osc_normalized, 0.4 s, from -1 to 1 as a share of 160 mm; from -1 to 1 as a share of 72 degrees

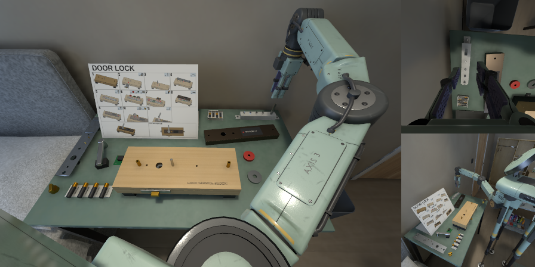R 888 -48 158, -1 2 -100, -91 -41 0, 36. Base. Head 22 48. Camera 229 30 538, 62 25 -74, 37 -93 0

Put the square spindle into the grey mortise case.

[0.057, -0.035, -0.114, 0.002, 0.000, -0.036, 0.41, 0.000, 0.000, 0.000, 0.000, 0.000]
